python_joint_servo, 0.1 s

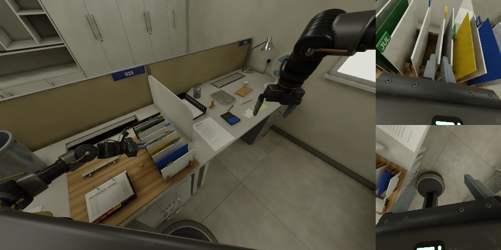R joints 125 28 -126 90 -72 31 147, 568 -285 428, 0 0 -100, 0 -100 0, 110. L joints 14 56 -34 100 -29 0 48, 530 313 148, 59 -61 -53, -72 -70 0, 14. Torso joints 829. Base. Camera 130 10 776, 69 8 -72, 12 -99 0
right.servo_j([2.187, 0.488, -2.204, 1.577, -1.256, 0.534, 2.572])
right.gripper.move(0.110)
left.servo_j([0.239, 0.984, -0.589, 1.742, -0.504, -0.006, 0.832])
left.gripper.move(0.014)
torso.move(0.829)
base.move(0.000, 0.000, 0.000)

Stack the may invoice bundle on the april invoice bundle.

left.gripper.move(0.000)
